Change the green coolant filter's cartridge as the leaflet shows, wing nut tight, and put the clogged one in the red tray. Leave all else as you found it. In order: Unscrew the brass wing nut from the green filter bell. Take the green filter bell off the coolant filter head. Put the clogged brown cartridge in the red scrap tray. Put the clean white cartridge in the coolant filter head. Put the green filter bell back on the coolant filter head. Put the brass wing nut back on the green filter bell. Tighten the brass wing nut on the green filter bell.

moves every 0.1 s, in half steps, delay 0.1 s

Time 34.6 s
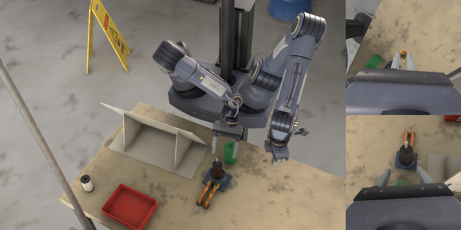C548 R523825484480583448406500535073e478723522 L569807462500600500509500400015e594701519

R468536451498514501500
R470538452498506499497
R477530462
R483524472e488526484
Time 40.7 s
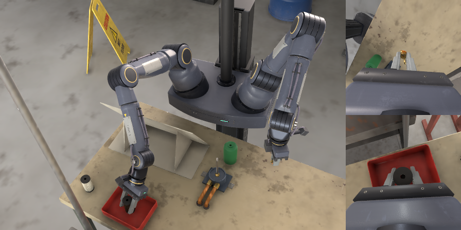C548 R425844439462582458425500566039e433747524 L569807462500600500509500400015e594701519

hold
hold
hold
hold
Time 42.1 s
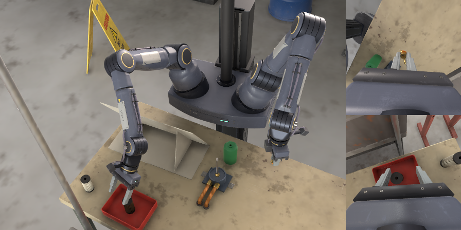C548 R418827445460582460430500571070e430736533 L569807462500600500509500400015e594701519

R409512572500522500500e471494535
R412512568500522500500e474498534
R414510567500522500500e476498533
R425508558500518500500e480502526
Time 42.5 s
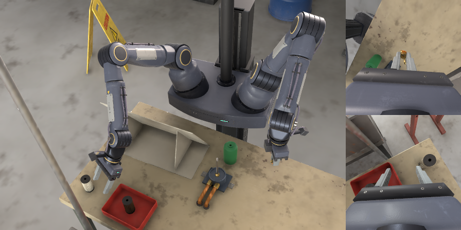C548 R399828459454582467442500581070e424734542 L569807462500600500509500400015e594701519

R444506544500514500500e484502518
R462504531500510500500e488504511
R481502517
R494500507
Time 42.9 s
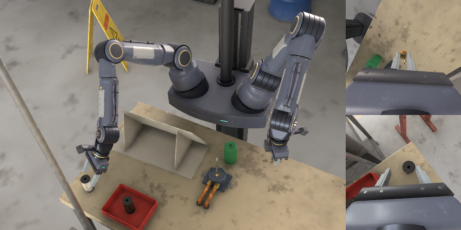C548 R386830468451582472451500587070e420733547 L569806462500600500509500400015e594701519

hold
L501500502499500502500
hold
hold
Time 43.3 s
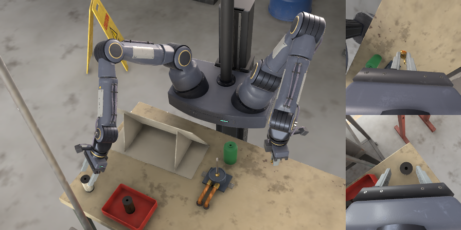C548 R385830469451582472451500587070e420733547 L569807462500600500509500400015e594701519

R494504507
R487512511 L500498500
R481528507
R482542499
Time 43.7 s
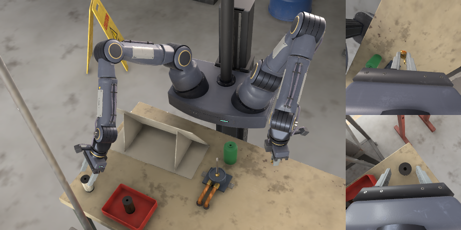C548 R384831470451582472451500587070e420734547 L569807462500600500509500400015e594701519

R483550493
R486548492
R489540495
R491528495499500502500
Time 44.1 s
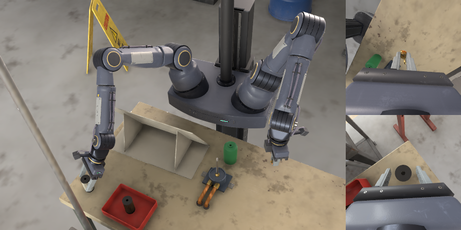C548 R380841469451582472451500587070e418741544 L569807462500600500509500400015e594701519

R496514499
hold
R501498502
R499498502500500500460
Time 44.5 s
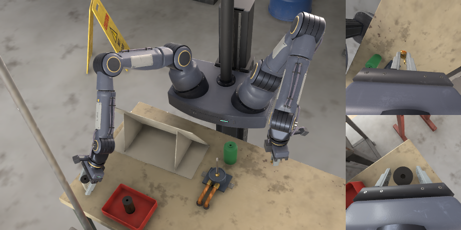C548 R379845468450582472451500587070e417744542 L569807462500600500509500400015e594701519

R499498502500500500460
R501498502500500500460
hold
R502498501500500500460
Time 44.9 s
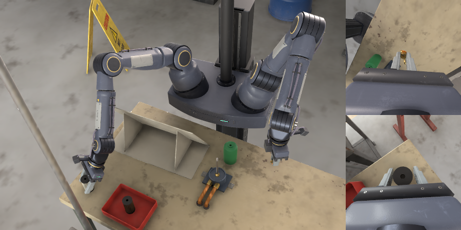C548 R379845468450582472451500587048e417744542 L569807462500600500509500400015e594701519

R500498500500500500460
hold
hold
R501498502
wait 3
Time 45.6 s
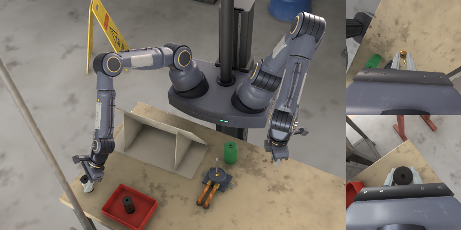C548 R378845468450582472451500587039e417744542 L569807462500600500509500400015e594701519

hold
R501480502
R504458501
R515432500e506464523
R528418498500498500500
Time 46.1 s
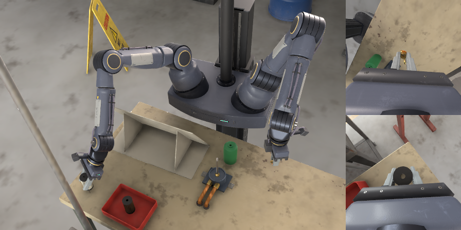C548 R379840468450582472451500587039e418742543 L569807462500600500509500400015e594701519

R547414495500496500500 L501498502
R567422490500494500500
R584434489500494500500
R593446489500492500500
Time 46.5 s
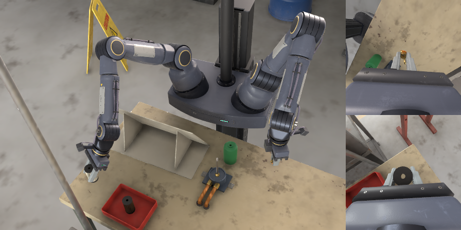C548 R390823466451582470449500586039e422731548 L569807462500600500509500400015e594701519

R599450487500492500500
R599452489501492498500e528472498
R601452487501492498500e526476497
R599452489500492500500
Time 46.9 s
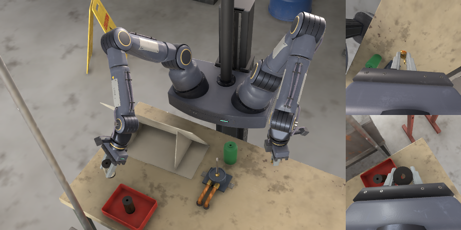C548 R411813463453582468444500583039e429723548 L569807462500600500509500400015e594701519

R601454487500490500500
R599452487500490500500
R599454487500492500500
R597454488500492500500
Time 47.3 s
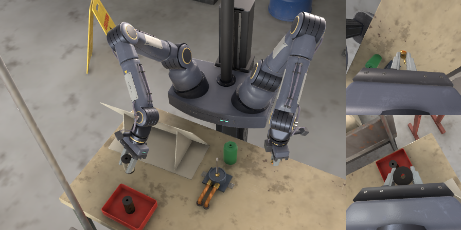C548 R432803461455582465438500579039e436718547 L569807462500600500509500400015e594701519

R601452487500492500500
R597452488500492500500
R599452487500492500500e531496480
R599454489500492500500
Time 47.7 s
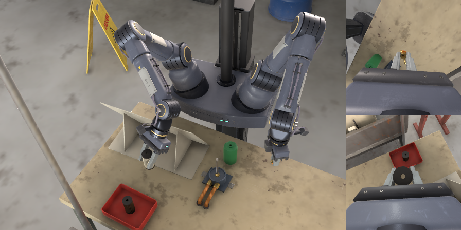C548 R453793458457582462434500575039e444714544 L569807462500600500509500400015e594701519

R602460492500490500500
R605468497500486500500
R607484505500484500500
R608500514500480500500
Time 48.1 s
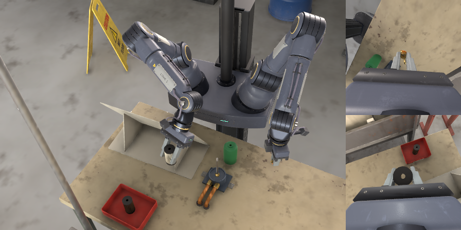C548 R474786456460582459428500569039e451713540 L569807462500600500509500400015e594701519

R602522523501476498500
R599536530501474498500
R593546537500474500500e525508478
R590550540498476499500e528512475
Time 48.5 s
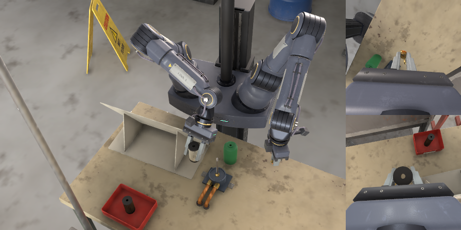C548 R496791461468582453417499556039e459713536 L569807462500600500509500400015e594701519

R579548537501482498500
R568542532501488498500
R553534526500492500500
R532522518
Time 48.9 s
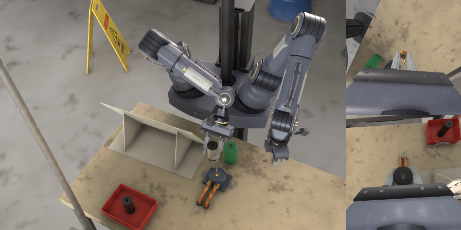C548 R512801468474582449411500545039e466716531 L569807462500600500509500400015e594701519

R516512511
hold
hold
hold
hold
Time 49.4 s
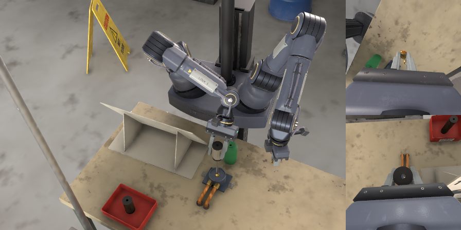C548 R515804469474582449411500545039e469717529 L569807462500600500509500400015e594701519

hold
R497498503
hold
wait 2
R499516502
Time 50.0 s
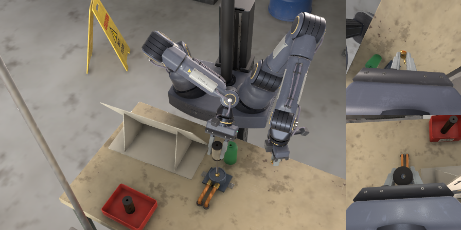C548 R515804469474582449411500545039e469717529 L569807462500600500509500400015e594701519

R498536501
R498556501
R499566502
R499564504
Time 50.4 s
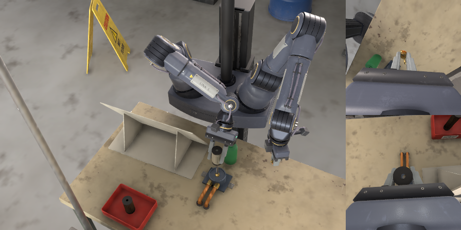C548 R515813469474582449411500545039e471719526 L569807462500600500509500400015e594701519

R499556504
R499544504e507526477
R499534504e503524482
R499532504
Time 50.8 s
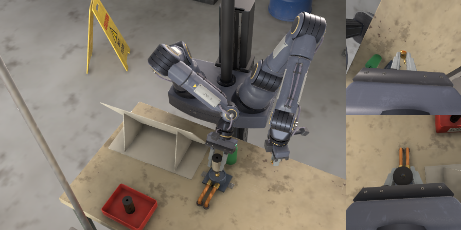C548 R515824469474582449411500545039e473725521 L569807462500600500509500400015e594700519

R499536502
R499536502
R499534502
R499528504
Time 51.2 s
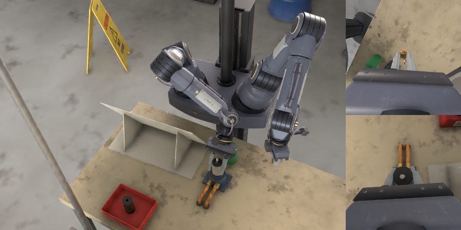C548 R515832469474582449411500545039e475730518 L569807462500600500509500400015e594701519

R499520502500500500540
R499512502500500500540
R499506502500500500540
R499502502500500500540
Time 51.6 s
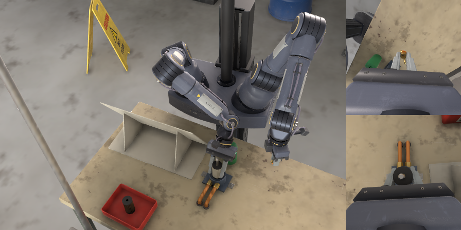C548 R515835469474582449411500545039e477732516 L569807462500600500509500400015e594701519

R498500501500500500540
R499498502498500499530
R499498504
hold
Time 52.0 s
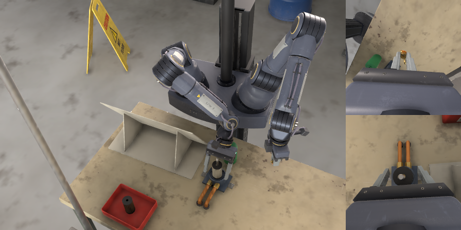C548 R515836469474582449411500545079e477733515 L569807462500600500509500400015e594701519

hold
hold
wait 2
R504484514
R511470526
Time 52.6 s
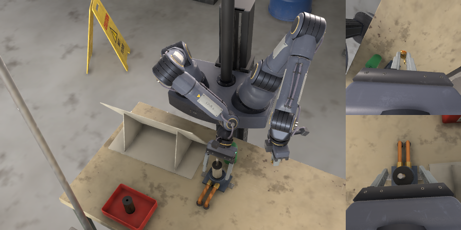C548 R515836469474582449411500545087e477732515 L569807462500600500509500400015e594701519

R520452541
R524444553502498501500
R533446566502490499500e498462529
R541458576502480499500e499466527
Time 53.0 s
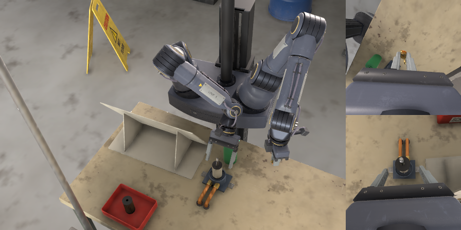C548 R519826478475582449410500544087e478726520 L569807462500600500509500400015e594701519

R540482578504472499500
R540500572504466499500
R536508564504466499500
R530508554504472499500
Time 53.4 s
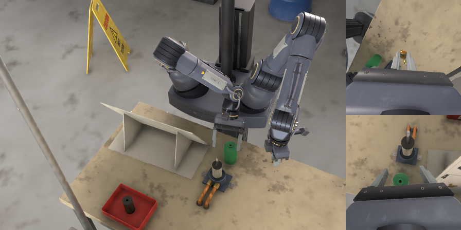C548 R528823493487584447403500523087e479720525 L569807462500600500509500400015e594701519

R521506541504480499500
R515504529502486499500
R508502517501492498500
hold
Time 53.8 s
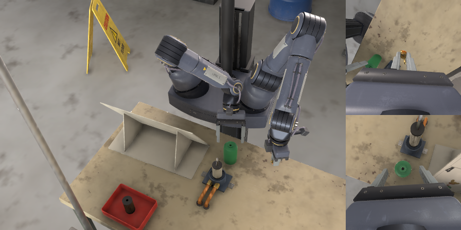C548 R532824501495585447401500510087e480719526 L569807462500600500509500400015e594701519

hold
hold
R497512495
R498528491
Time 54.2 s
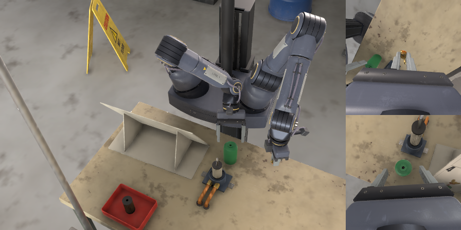C548 R533824501495585447400500509087e480719526 L569807462500600500509500400015e594701519

R498542487e511534470
R498548487e511538468
R496552484e511542468
R498550485
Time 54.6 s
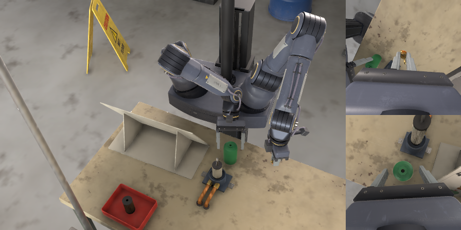C548 R532834498495585448400500509087e482725520 L569807462500600500509500400015e594700519

R498540487
R498528491
R499512498
hold
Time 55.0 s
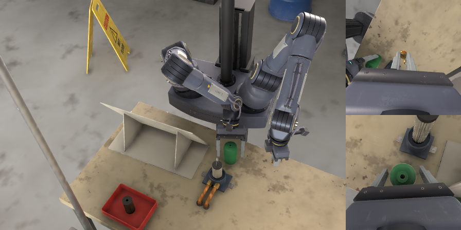C548 R532841495495585448400500509087e485732516 L569807462500600500509500400015e594701519

hold
R499500502500500500460
R499500502500500500460
R499500502500500500460
R499498502500500500460
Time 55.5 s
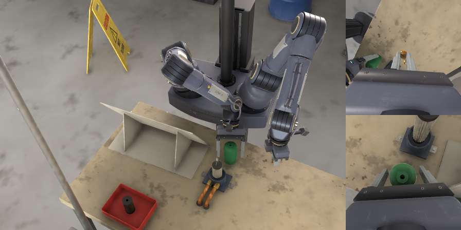C548 R532842495495585448400500509083e485733515 L569807462500600500509500400015e594701519

R499498502500500500460
R498498501500500500460
R499498502500500500490
R499498504500500500490
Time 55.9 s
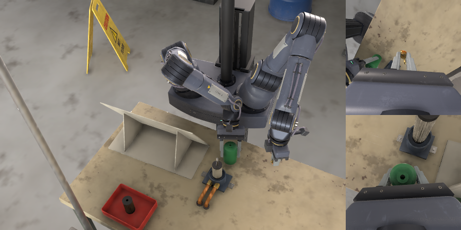C548 R532842495495585448400500509058e485733515 L569807462500600500509500400015e594701519

R499498504500500500490
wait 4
R499480502
R498460501
R497436497498504499500
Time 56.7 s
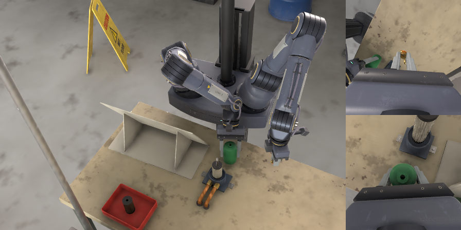C548 R532841495495585448400500510058e484732516 L569807462500600500509500400015e594701519

R492418491498508499500
R487406482500512500500e459448542
R480406474500518500500e457456542
R471406463500524500500e461462541
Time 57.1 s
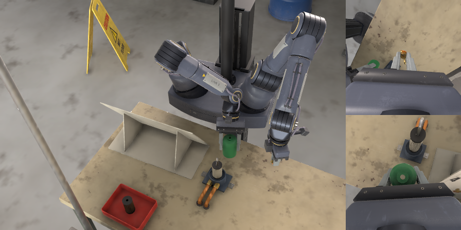C548 R530825493493585448401500514058e478721524 L569807462500600500509500400015e594700519

R466410457500528500500e469470535
R464414452500532500500e473478528
R463422448500532500500
R460444443499524502500
